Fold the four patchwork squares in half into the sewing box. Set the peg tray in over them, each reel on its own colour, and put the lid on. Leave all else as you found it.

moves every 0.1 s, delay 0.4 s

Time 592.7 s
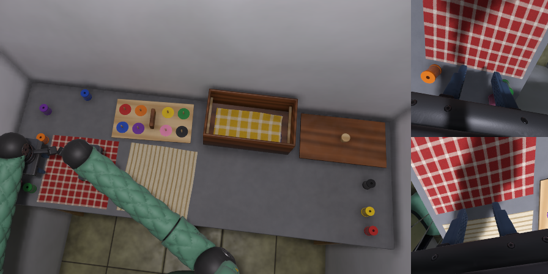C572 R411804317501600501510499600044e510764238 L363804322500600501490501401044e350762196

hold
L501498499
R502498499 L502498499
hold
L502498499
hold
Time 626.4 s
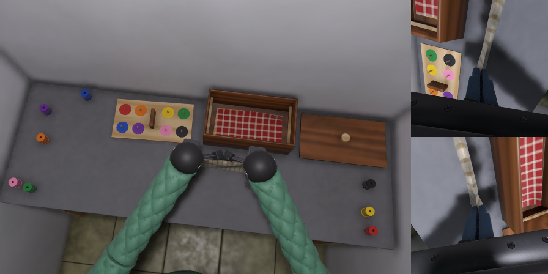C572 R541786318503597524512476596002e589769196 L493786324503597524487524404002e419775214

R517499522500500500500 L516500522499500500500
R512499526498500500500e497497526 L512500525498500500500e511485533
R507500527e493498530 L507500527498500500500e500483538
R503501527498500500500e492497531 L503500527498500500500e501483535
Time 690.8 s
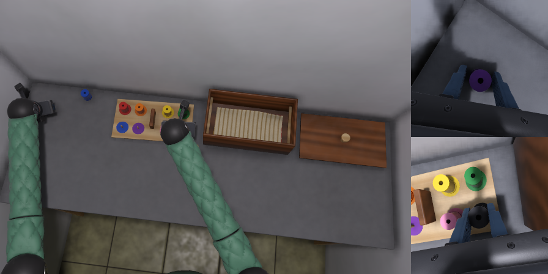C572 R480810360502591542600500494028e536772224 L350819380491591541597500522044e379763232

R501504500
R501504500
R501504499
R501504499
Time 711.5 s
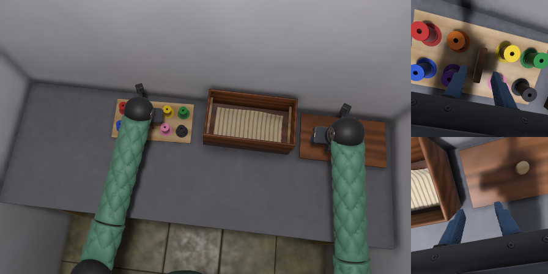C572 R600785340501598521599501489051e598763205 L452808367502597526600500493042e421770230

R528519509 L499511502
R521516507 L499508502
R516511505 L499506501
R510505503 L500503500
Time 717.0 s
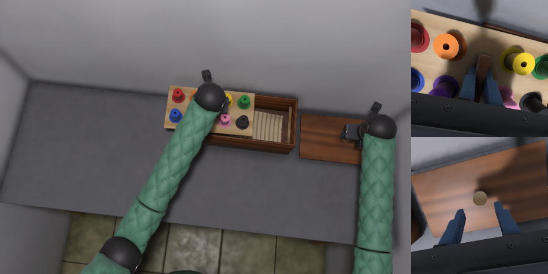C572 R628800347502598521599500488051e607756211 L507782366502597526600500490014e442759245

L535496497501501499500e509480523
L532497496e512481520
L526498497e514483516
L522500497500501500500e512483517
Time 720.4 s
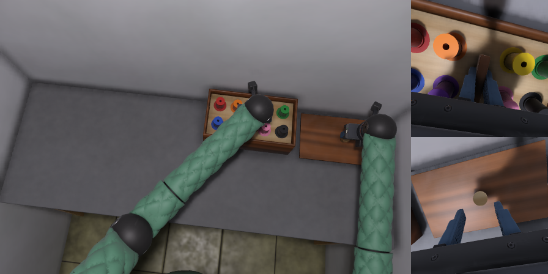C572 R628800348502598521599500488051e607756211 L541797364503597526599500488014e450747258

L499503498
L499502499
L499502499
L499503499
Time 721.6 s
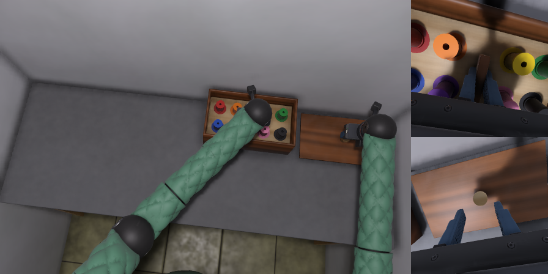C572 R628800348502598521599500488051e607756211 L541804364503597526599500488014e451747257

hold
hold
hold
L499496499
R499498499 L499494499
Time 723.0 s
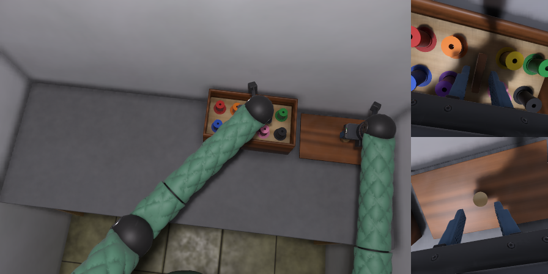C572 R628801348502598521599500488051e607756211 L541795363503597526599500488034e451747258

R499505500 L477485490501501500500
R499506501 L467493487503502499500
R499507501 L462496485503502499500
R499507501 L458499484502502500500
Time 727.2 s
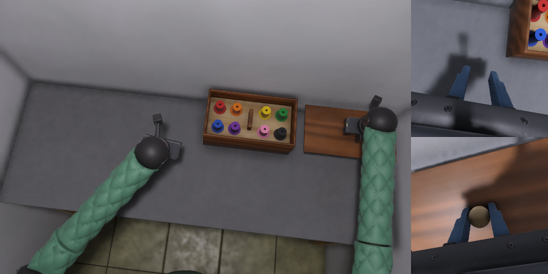C572 R627795351502598520599501489031e607755215 L471780336510591541597500476034e381766226

R469484503
R462493504
R461496504
R459498504
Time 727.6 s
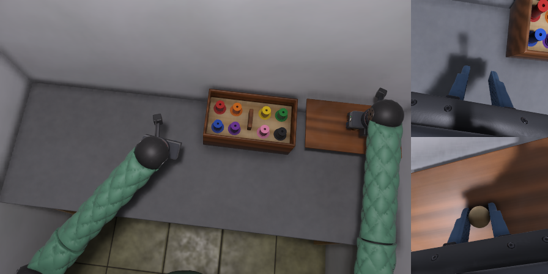C572 R624782352502598520599500489031e608754217 L471780336510591541597500476034e381766226

R460497503
R460497503
R460497504
R460497504
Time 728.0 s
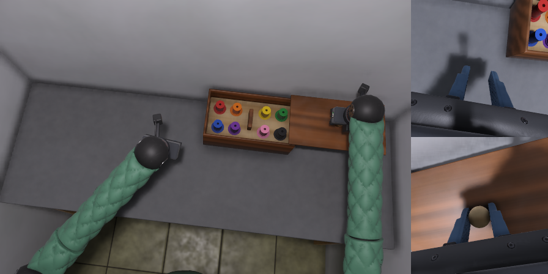C572 R609780354502598520599500489031e603756219 L471780336510591541597500476034e381766226

R459497504
R460497504
R460497504
R461497503
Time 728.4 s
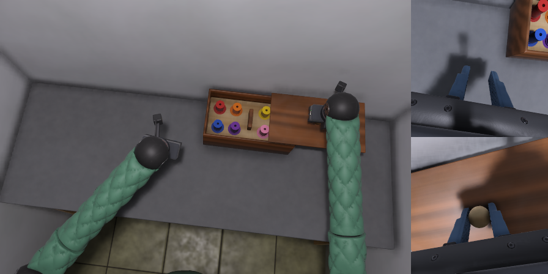C572 R593780356502598520599500489031e596759222 L471780336510591541597500476034e381766226

R459497504
R460497504501501500500
R461497504
R461497503500500500500
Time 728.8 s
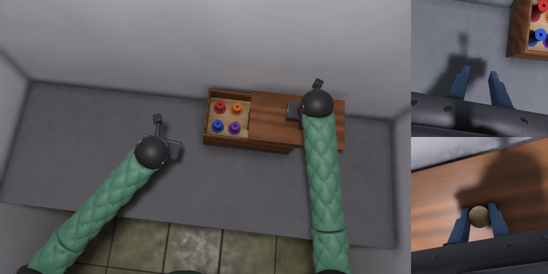C572 R576781358502598520599500489031e588762225 L471780336510591541597500476034e381766226

R461497503
R465497503
R469497503
R475499503
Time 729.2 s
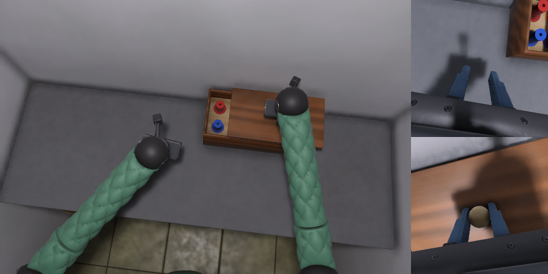C572 R559781360502598521599500488031e579764228 L471780336510591541597500476034e382766226

R480503503
R487506503
R495508503
R499508502
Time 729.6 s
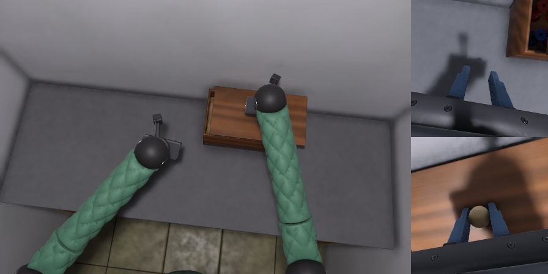C572 R545781361502598520599500488031e572765232 L471780336510591541597500476034e382766226

R500505501
R499501500
R499498499
hold
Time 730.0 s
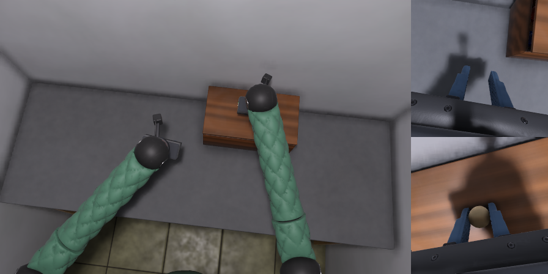C572 R541785363502598520599500489031e568765233 L471780336510591541597500476034e382767226

hold
R499497499
R499498499
R499499499
R500500498
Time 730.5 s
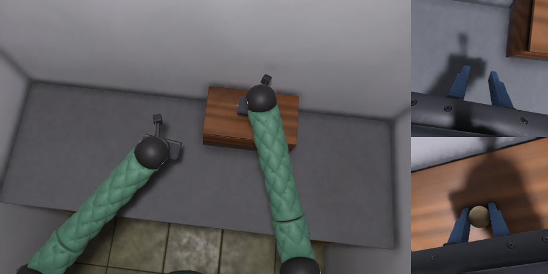C572 R541786364502598521599500489031e568765233 L471780336510591541597500476034e382767226

R500501498
R499501499
R499500499
R499500499
R499500499
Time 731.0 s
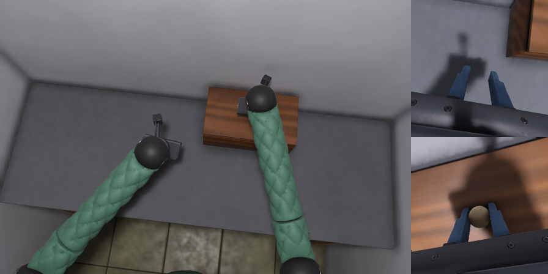C572 R541787364502598521599500489031e568765233 L471780336510591541597500476034e382767226

R499500499
R499500499
R499500499
R499501499
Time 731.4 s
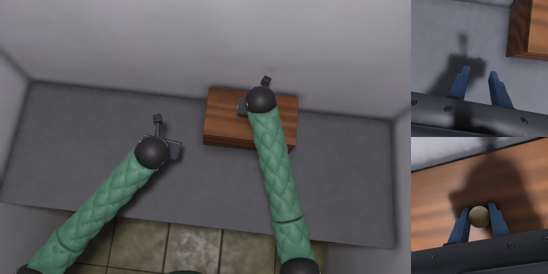C572 R541789364502598520599500489031e568766232 L471780336510591541597500476034e382766226

hold
R499497499
hold
hold
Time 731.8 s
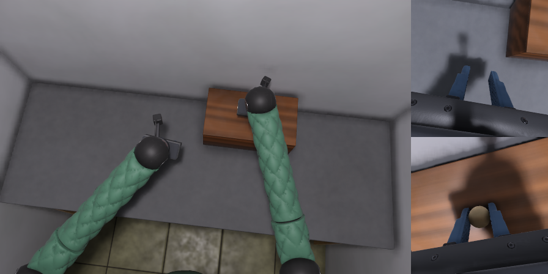C572 R541789364502598521599500489031e568766232 L471780336510591541597500476034e382766226

hold
hold
hold
hold
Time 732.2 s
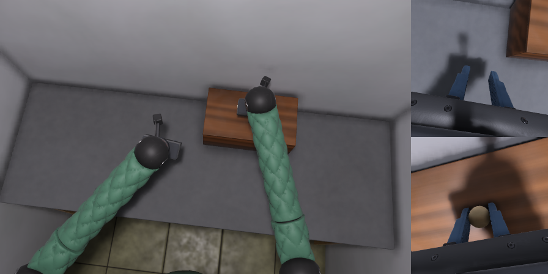C572 R541789364502598521599500489031e567766232 L471780336510591541597500476034e382767226

R500499499
R500501499
R500503499
hold
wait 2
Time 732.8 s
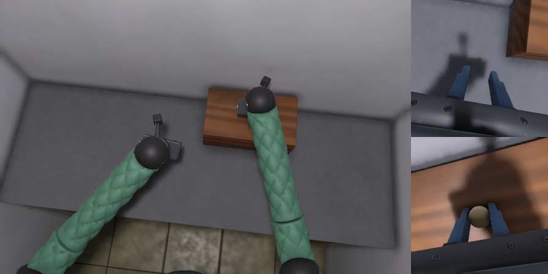C572 R541789364502598521599500489031e568766232 L471780336510591541597500476034e382766226

hold
hold
R499502498
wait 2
R499497499
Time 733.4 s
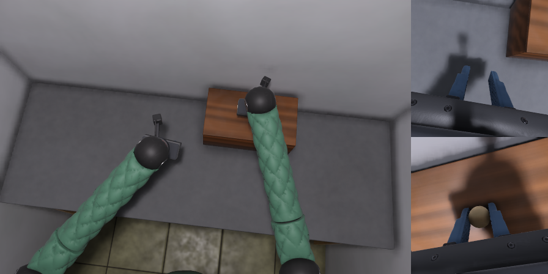C572 R541789364502598521599500489031e567766232 L471780336510591541597500476034e382766226

hold
hold
R500497498
hold
R499498498501500500539
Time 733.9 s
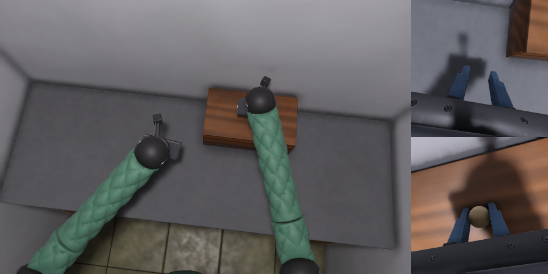C572 R541789364502598521599500489031e567766232 L471780336510591541597500476034e382767226

R499498499
R499498499500500500500
hold
hold
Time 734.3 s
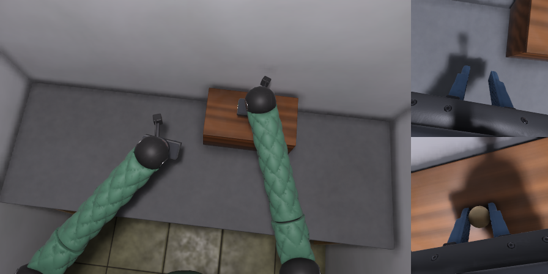C572 R541789364502598521599500489031e568766232 L471780336510591541597500476034e382767226

hold
hold
R499499498
R499496497
R499489496
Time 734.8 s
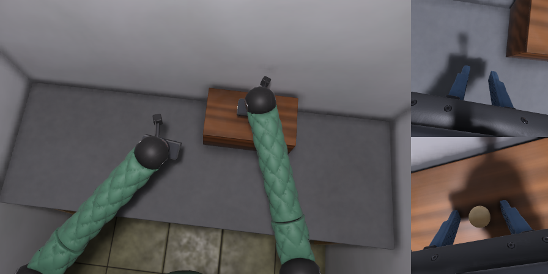C572 R541789364502598521599500489070e568766232 L471780336510591541597500476034e382766226

R500481495
R500475494
R504474491
R510478486502499499500
R518485479504498499500
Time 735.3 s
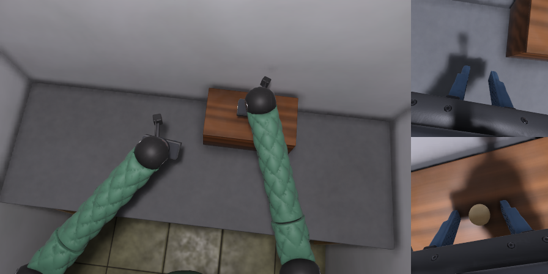C572 R541788363502598521599500489070e568766232 L471780336510591541597500476034e382766226

R525491475505497500500
R529495472505496500500
R532497471505496499500
R531497471506496499500
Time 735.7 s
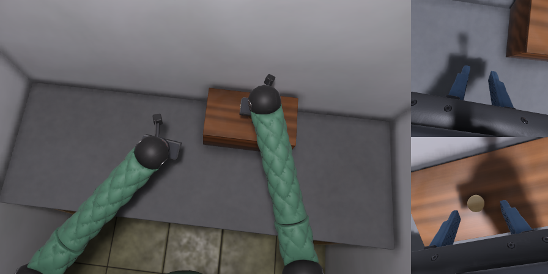C572 R543778359502597522599500489070e571766231 L471780336510591541597500476034e382766226

R529496472506496500500
R527496474505497500500
R524497477504497500500
R519498481504498499500
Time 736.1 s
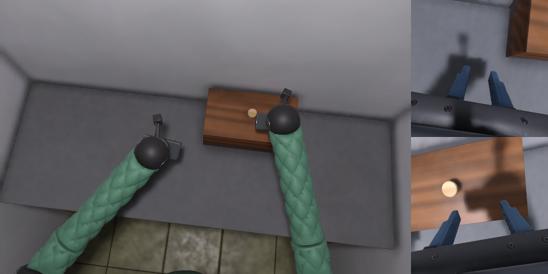C572 R555776348502596530600500495070e582767216 L471780335510591541597500476034e382766226

R515498485503498499500
R511497489502499500500
R507498492501499500500
R503498495
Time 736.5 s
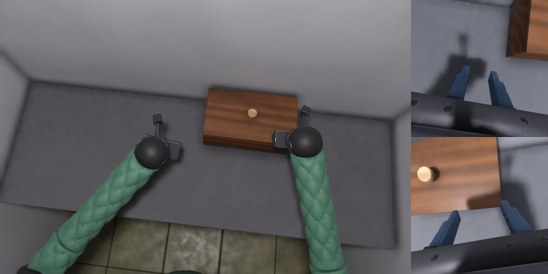C572 R567775338500593537600500500070e591767201 L471780336510591541597500476034e382766226

hold
hold
hold
R499498499501500500500
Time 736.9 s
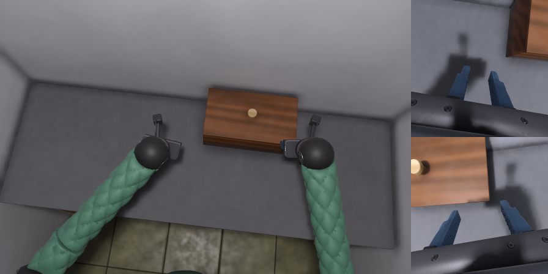C572 R573775333499592540600500502070e595766194 L471780336510591541597500476034e382766226

hold
hold
hold
hold
hold
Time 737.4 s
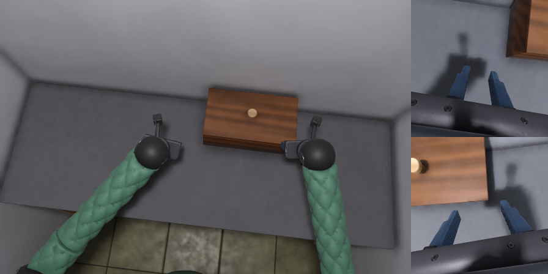C572 R573775333499591540600500502070e596766193 L471780336510591541597500476034e382766226

hold
hold
hold
hold
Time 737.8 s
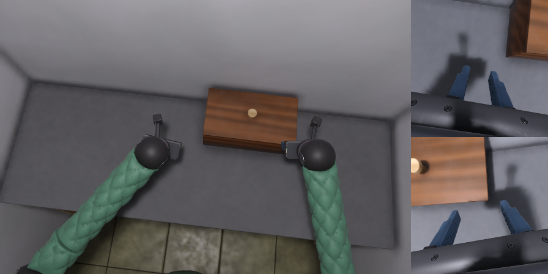C572 R573775333499591541600500502070e596766193 L471780336510591541597500476034e382766226

hold
hold
hold
hold
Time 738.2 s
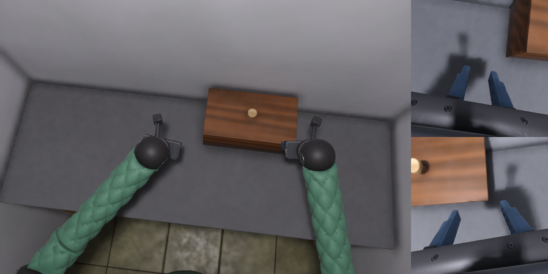C572 R573775333499591541600500502070e596766193 L471780336510591541597500476034e382766226

done
